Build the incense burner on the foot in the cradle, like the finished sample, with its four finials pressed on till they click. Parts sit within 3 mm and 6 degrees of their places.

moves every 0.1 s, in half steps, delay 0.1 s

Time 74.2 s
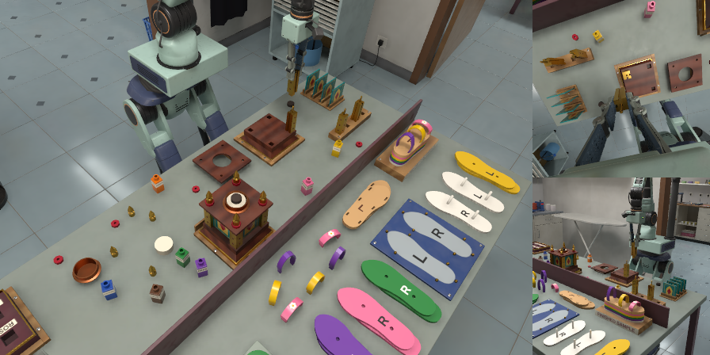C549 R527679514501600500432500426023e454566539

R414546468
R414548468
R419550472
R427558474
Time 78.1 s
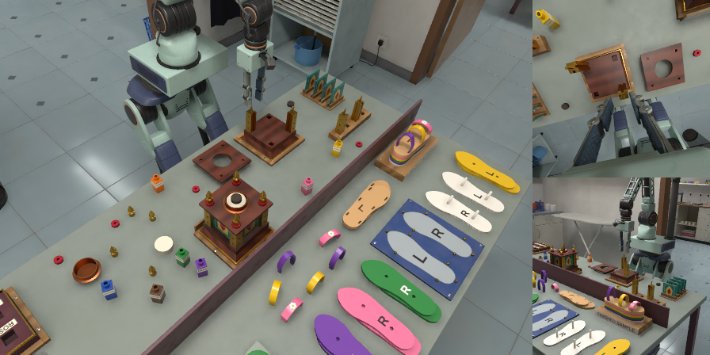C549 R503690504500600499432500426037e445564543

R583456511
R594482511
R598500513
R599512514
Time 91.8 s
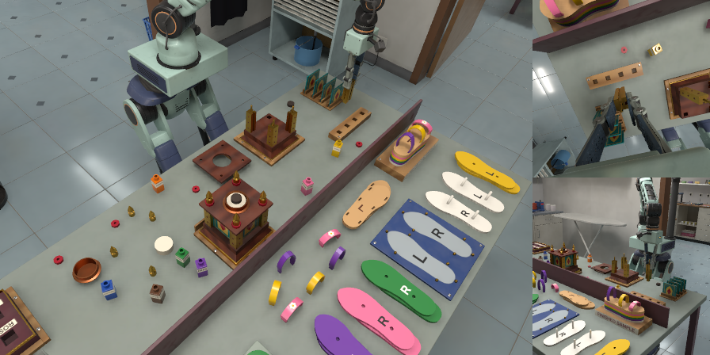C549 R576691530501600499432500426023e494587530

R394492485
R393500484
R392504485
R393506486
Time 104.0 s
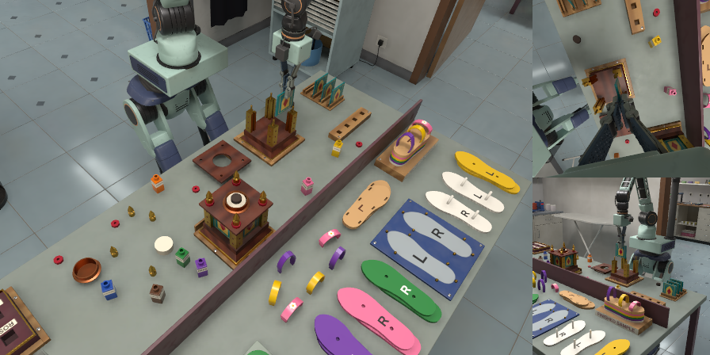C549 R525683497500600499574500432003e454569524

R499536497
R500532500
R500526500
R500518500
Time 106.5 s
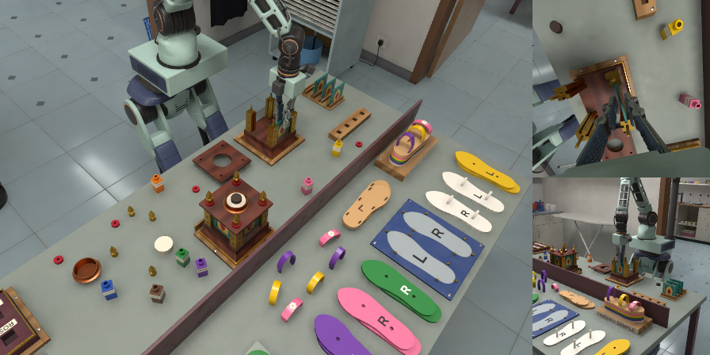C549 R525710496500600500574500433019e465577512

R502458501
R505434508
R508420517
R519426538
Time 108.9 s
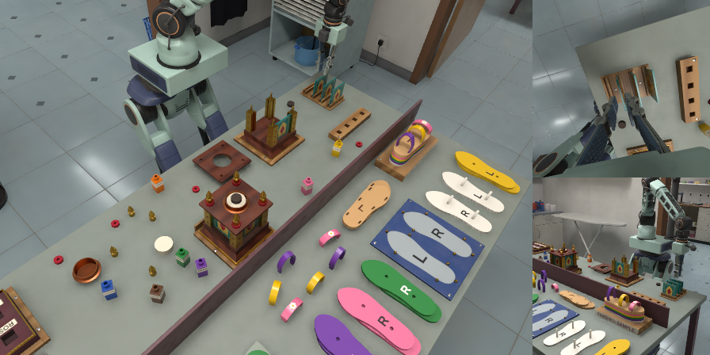C549 R566710575500600499574499433019e502592540

R501500498
hold
hold
hold
R500512500
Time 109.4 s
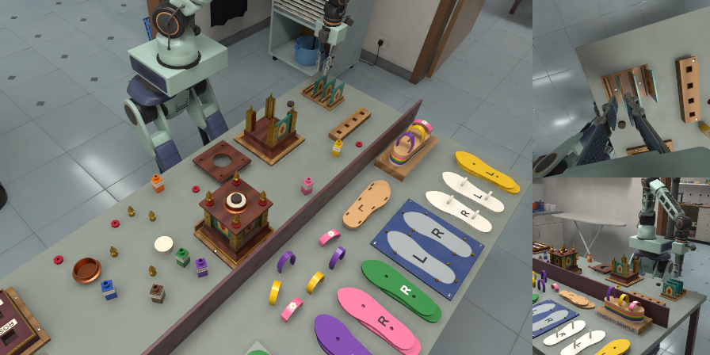C549 R566710574500600500574499433019e502592539

R500526500
R503536499
R503540499500502500500
R500536500
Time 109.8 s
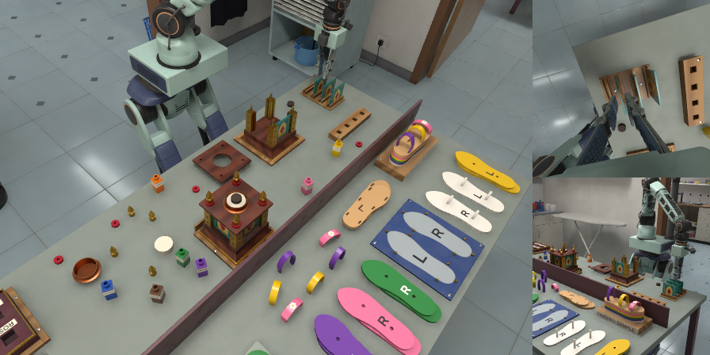C549 R567716574500600500574500432019e505596540

R499524502
R498512499
R500504500
hold
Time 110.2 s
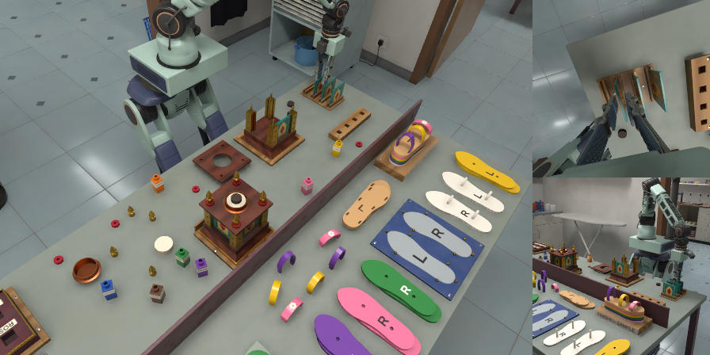C549 R566721574500600500573500432019e506597540

R500500500500500500481
hold
hold
hold
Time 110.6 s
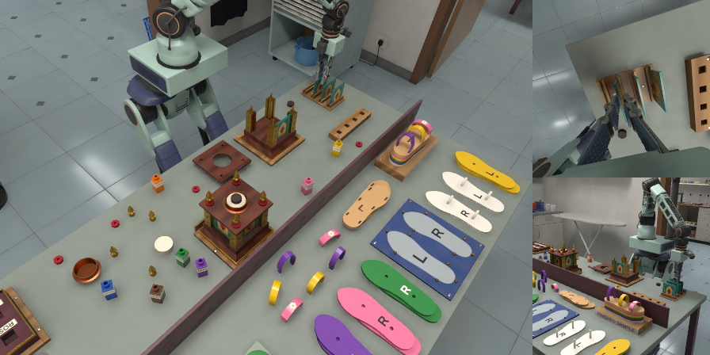C549 R566721574500600500573500432004e506597540

hold
hold
hold
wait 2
Re494490525
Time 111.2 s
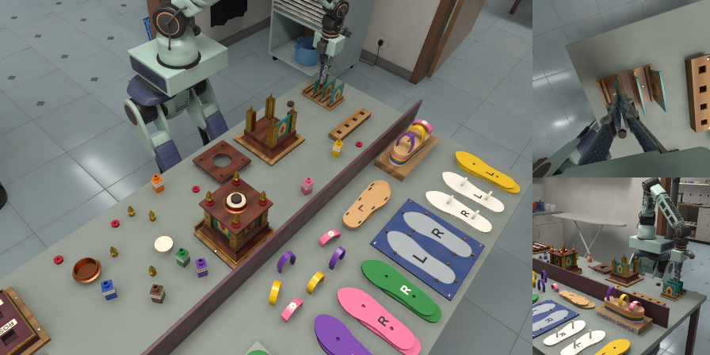C549 R566721574500600500573500432003e506597540

Re492484544
Re491486549
Re490488548
Re490490548
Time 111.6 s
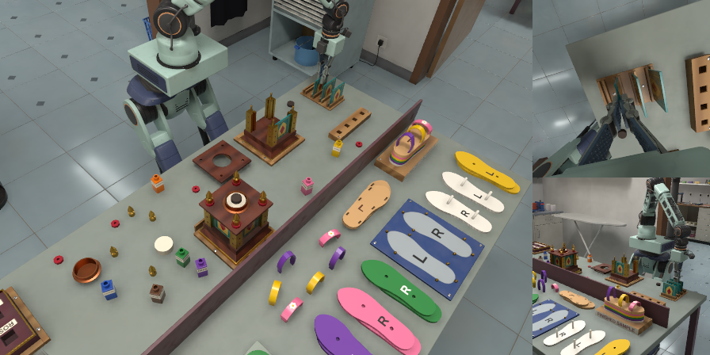C549 R566721574500600500573500432003e504594550

R500498500e491492546
R502486501e488488530
R502470501
R498450499
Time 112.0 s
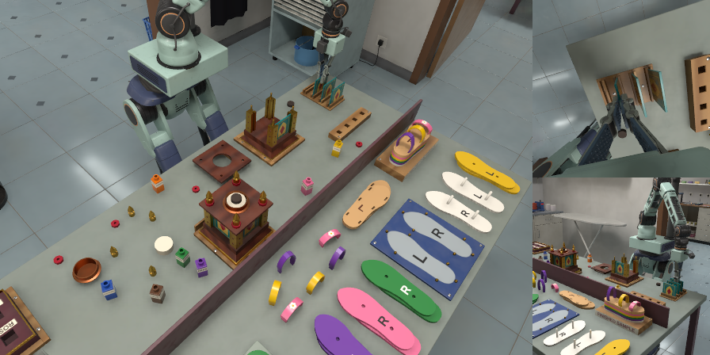C549 R567719575500600500573500432003e501592556

R496434495
R483422482
R469418467
R452424452
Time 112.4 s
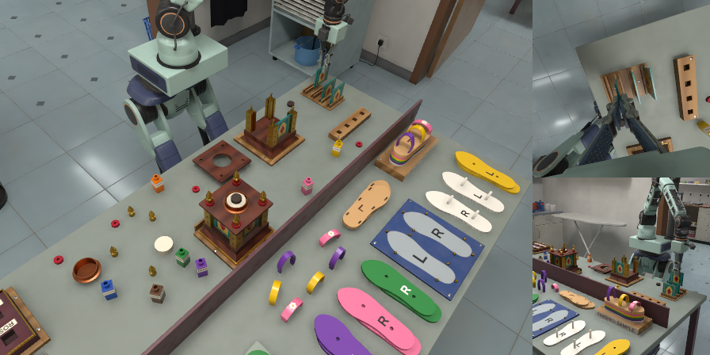C549 R564704572501600499573499432003e492583553

R440436440
R437448434
R435454430499498502500
R431460429
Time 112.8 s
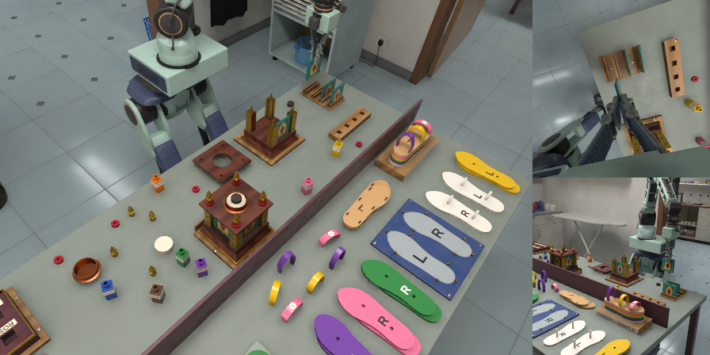C549 R551690558501600500573499432003e475572548

R431464429
R430466427
R431470425
R433472426
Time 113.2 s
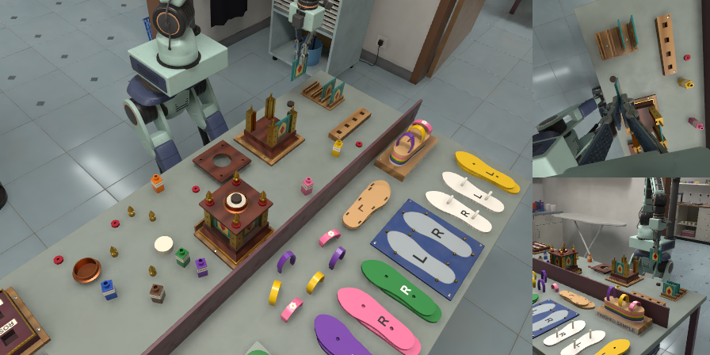C549 R536682543501600500574499433003e458566546

R430474427
R428478426
R428484426
R431496425
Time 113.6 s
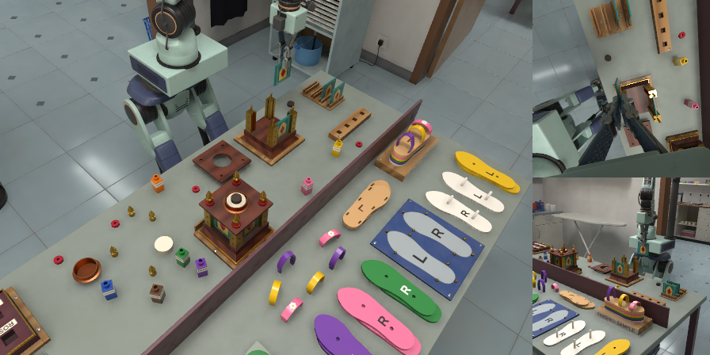C549 R520677526501600500574499433003e444564547

R435508430
R453522450
R474530473
R490522489
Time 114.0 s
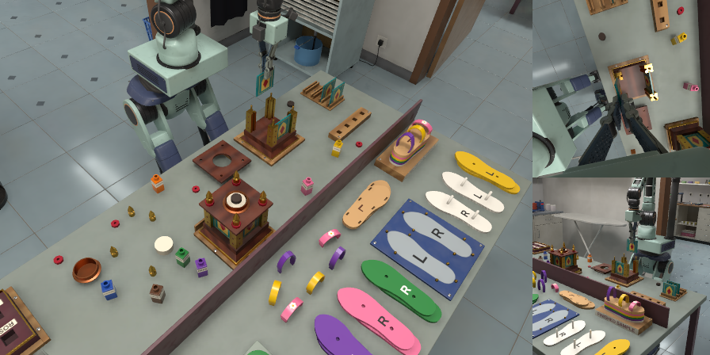C549 R508680514500600500574500433003e441564547

R499508497
hold
hold
hold
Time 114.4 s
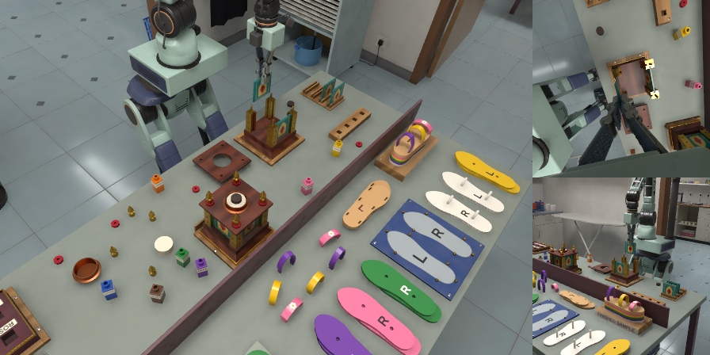C549 R507682513500600499574500433003e442564547

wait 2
R500514500
R501530498
R501536498
R501532498
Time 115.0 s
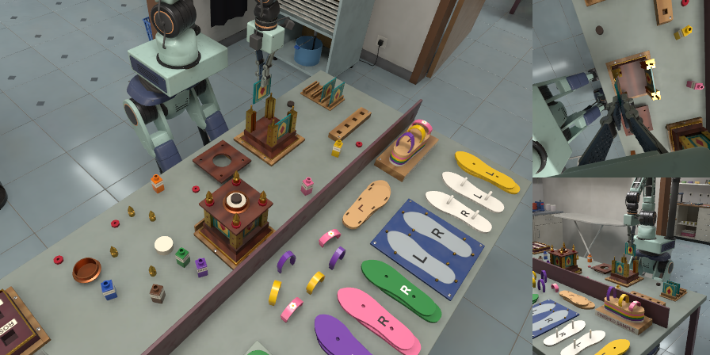C549 R508686513500600500574500433003e445564545

R498524499
R497518501
R500508500
hold
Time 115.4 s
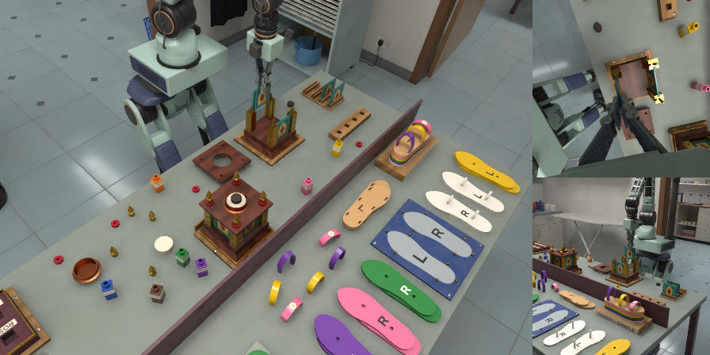C549 R507691513500600499574500433003e448564544

hold
hold
R500518500
R500536500
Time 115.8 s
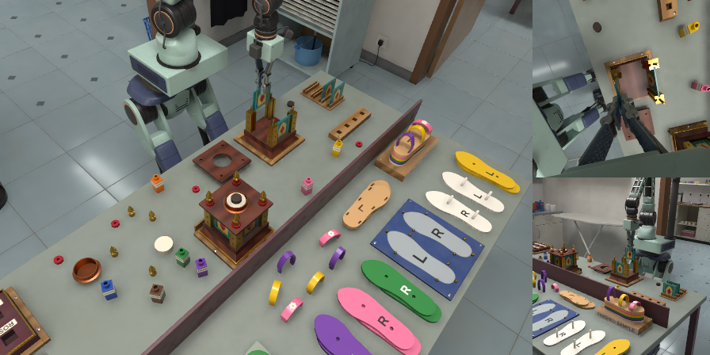C549 R507692513500600499574500433003e449565543

R500548500
R500554500
R500554500
R500550500
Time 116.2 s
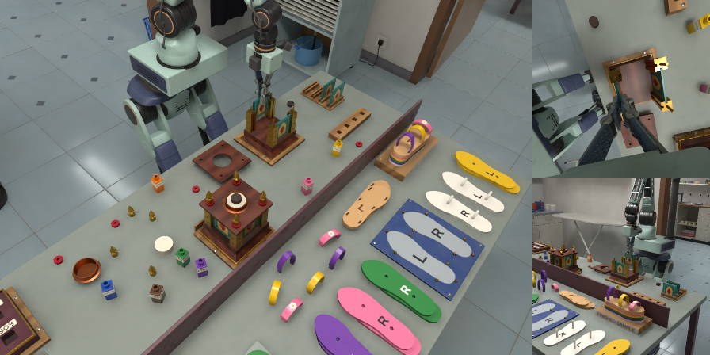C549 R508704513500600500574500433003e457567539

R498538499
R500524500
R500510500
R500504500
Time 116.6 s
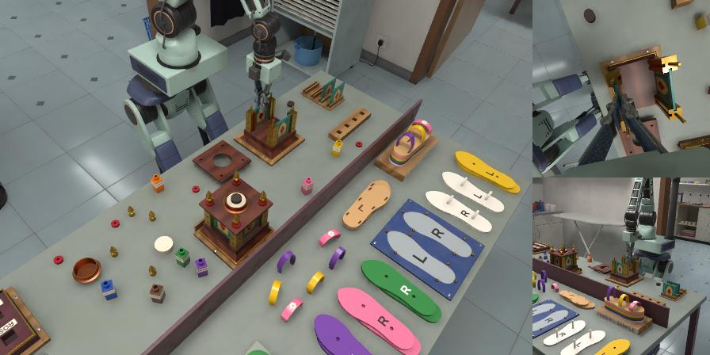C549 R507710513500600500574500433003e462568536

hold
hold
R500500500500500500513
hold
hold
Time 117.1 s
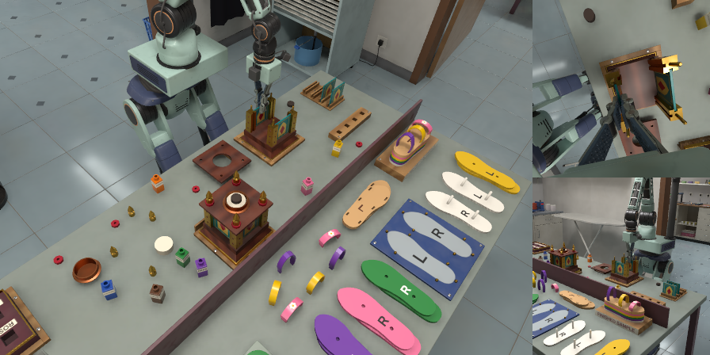C549 R507710513500600500574500433007e462568536

hold
hold
hold
R500478500
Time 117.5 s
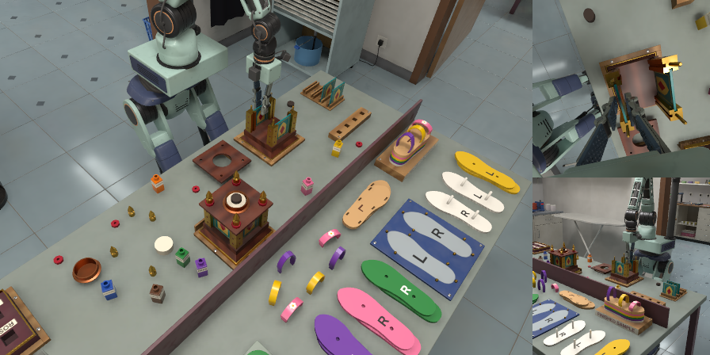C549 R507710513500600500574500433019e462568536

R502452501
R509430508
R522424518
R544438539
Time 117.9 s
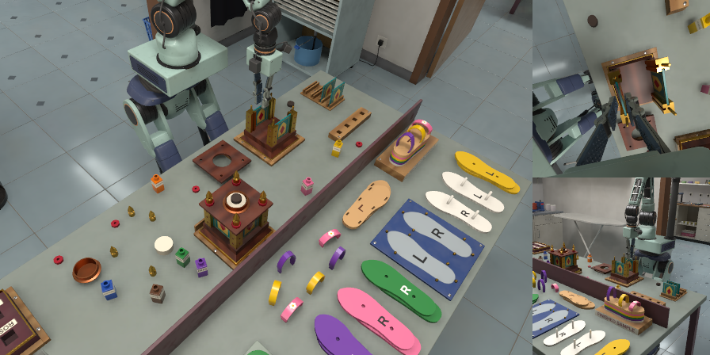C549 R509699514500600499574499433019e452565542

R566462557
R580488565
R583506567
R582518569
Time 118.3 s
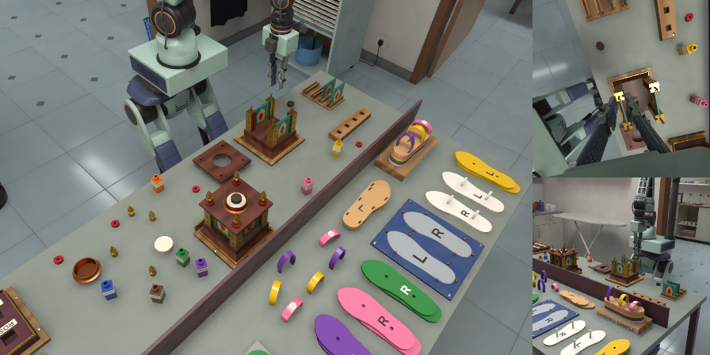C549 R523692526500600499574500433019e459567543

R582524569e569522509
R579528567
R579528567
R580530565
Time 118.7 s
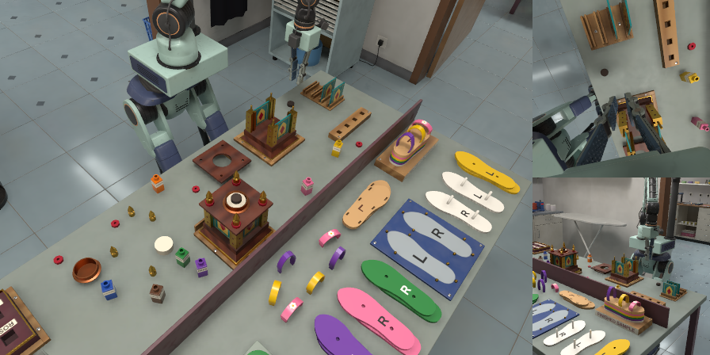C549 R541697541499600499574500433019e475573545

R580532568
R579532567
R580530565
R576530563
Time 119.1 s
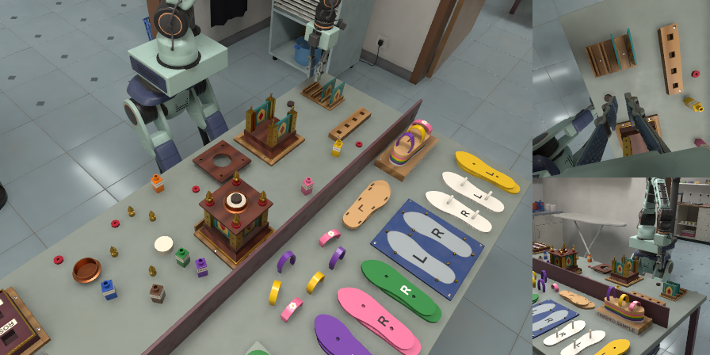C549 R559704556499600499574500433019e492582549

R571528560
R553522544
R534518528
R518510513
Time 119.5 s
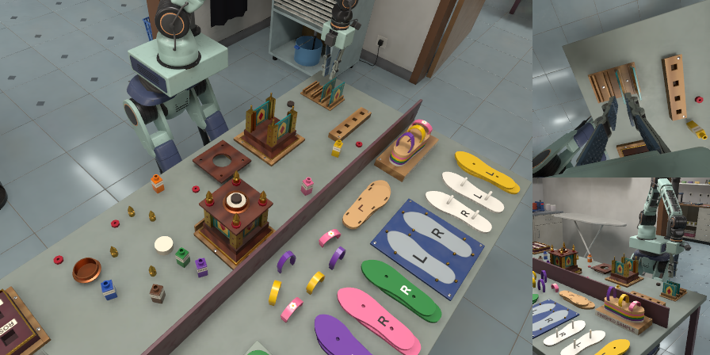C549 R573709567499600499574500433019e502592554

hold
hold
hold
hold
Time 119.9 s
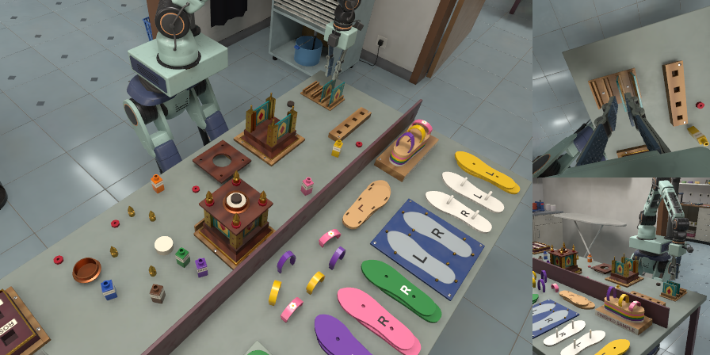C549 R574710568500600499574499433019e502592554

hold
hold
R499522497
R499542497
R499550497
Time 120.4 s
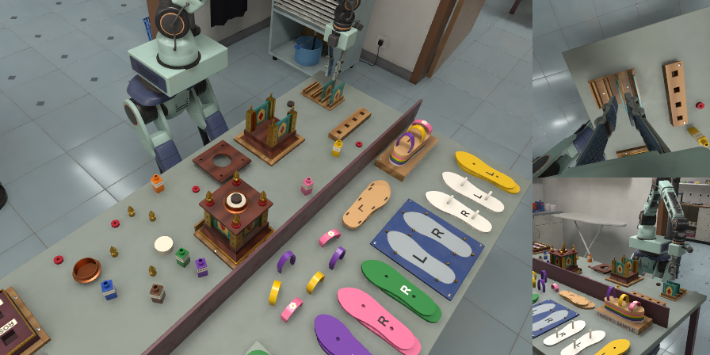C549 R574713568500600499574499433019e504594554

R498542499
R498526499
hold
hold
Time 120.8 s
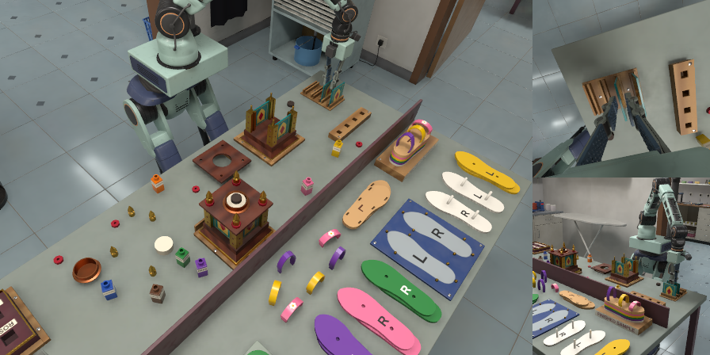C549 R574721567500600499574499433019e506597554

R500498500500500500481
hold
hold
hold
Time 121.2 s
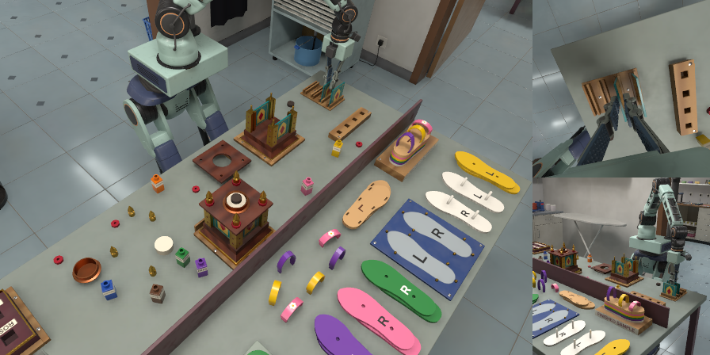C549 R574721567500600499574499433004e506596554

hold
hold
hold
hold
R500484500
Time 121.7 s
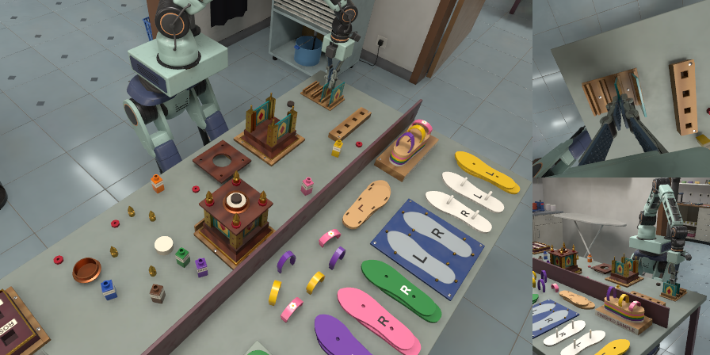C549 R574721567500600499574499433003e506596554

R500464500
R498444499500502500500
R496432495500506500500
R484422483500516500500
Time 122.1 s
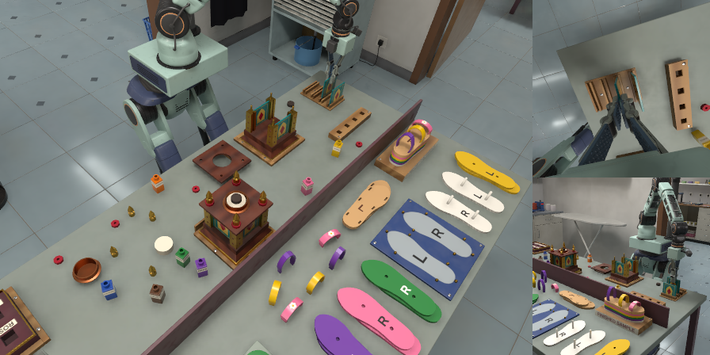C549 R574712567500600499573499432003e501591554

R471420471500526500500
R463434461502532501500
R461450457501534503500
R460462454499536502500
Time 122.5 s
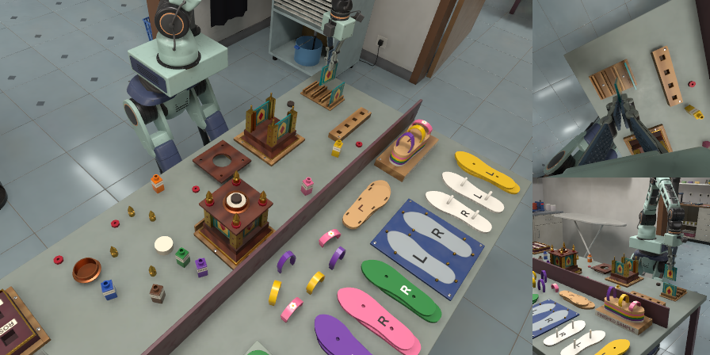C549 R567696560501600500558499418003e490581551

R461470457499536502500
R461474457500536500500
R461476457500536500500
R461476457499536502500
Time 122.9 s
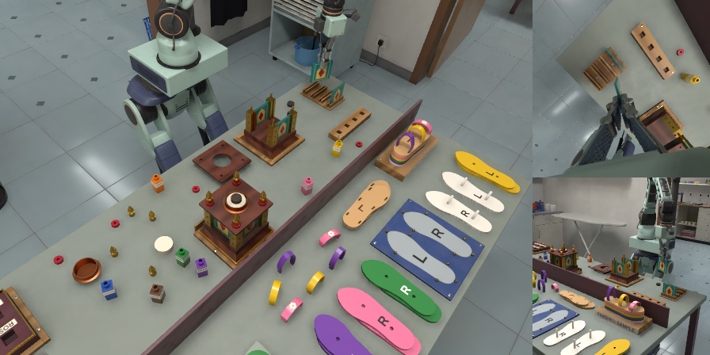C549 R558689551501600500533499406003e480575549

R461478457501536503500
R461480457501538503500
R462480455500536500500
R462482455500536500500
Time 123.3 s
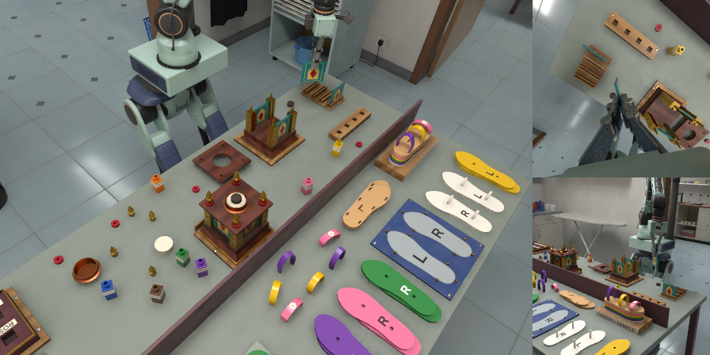C549 R549685541500600500505500400003e472571548

R459484456499536502500
R461484457499536502500
R461484457499536502500
R461486457500536500500
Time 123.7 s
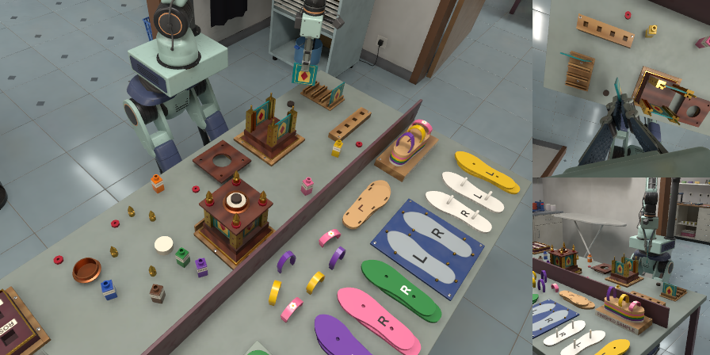C549 R541681531500600500478500403003e464568546

R461490457500536500500
R461492457499536502500
R461494457499536502500
R462498458500534500500
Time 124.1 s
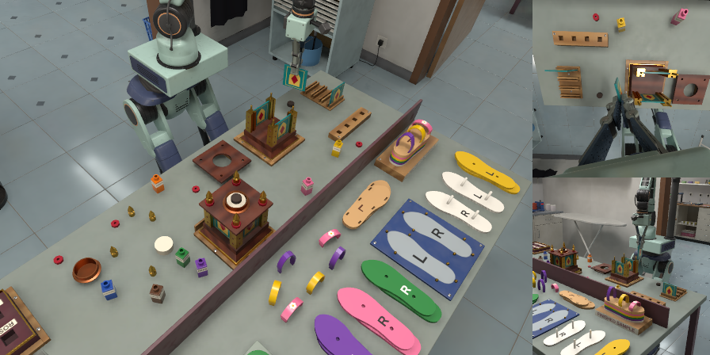C549 R532679522500600500451500413003e457566546

R465504462500532500500
R474514470499524502500
R485518482499516502500
R492512490
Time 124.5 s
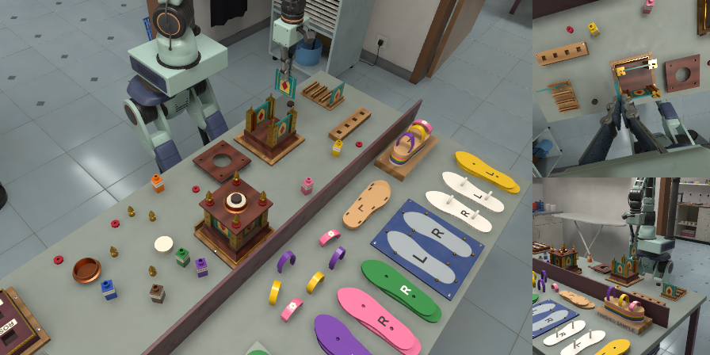C549 R525681515500600500434500425003e456566545

hold
R500500500
hold
hold
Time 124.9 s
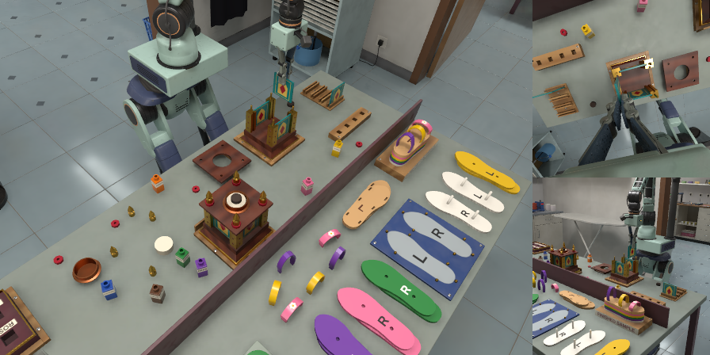C549 R524682514500600499433499426003e456566545

hold
hold
R500516500
R501530498500502500500
R501536498
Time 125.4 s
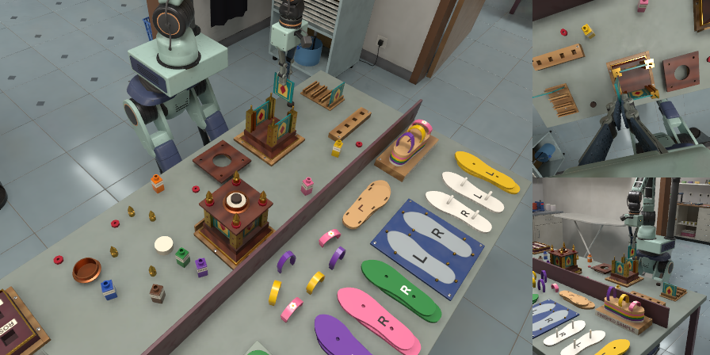C549 R524684514500600499433499426003e458566544

R500532500
R499526502
R500518500
R500508500
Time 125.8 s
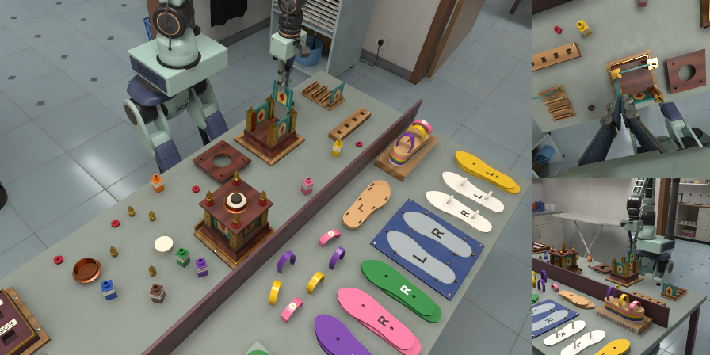C549 R524691514500600499432499427003e461567543

hold
hold
hold
R500518500e513504506
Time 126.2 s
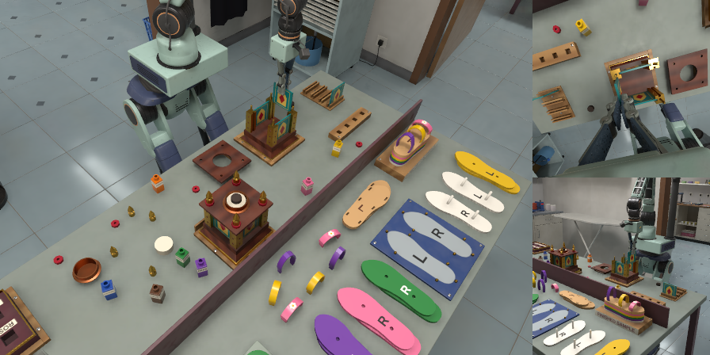C549 R524691514500600499432499427003e461567543

R500536500e527508502
R500548500
R501552498
R500554500
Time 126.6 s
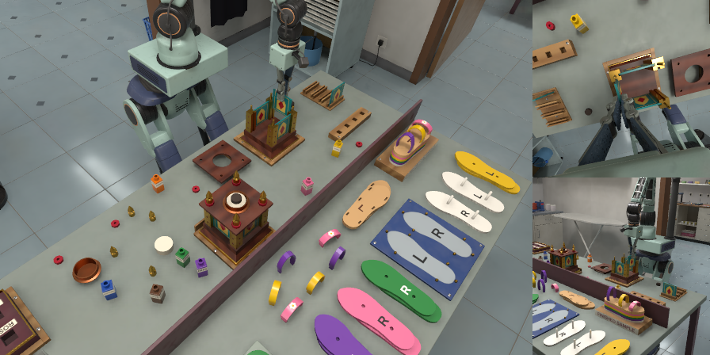C549 R524701514500600500432499427003e468570543

R500552500
R498538499
R500524500
R500510500
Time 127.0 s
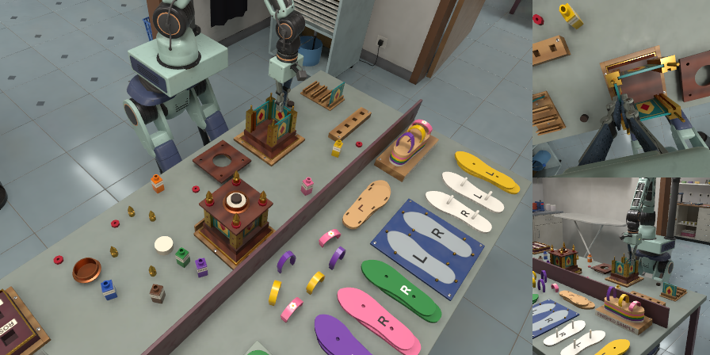C549 R524710514500600500432499427003e475573541

hold
R500502500
hold
R500502500500500500513
hold
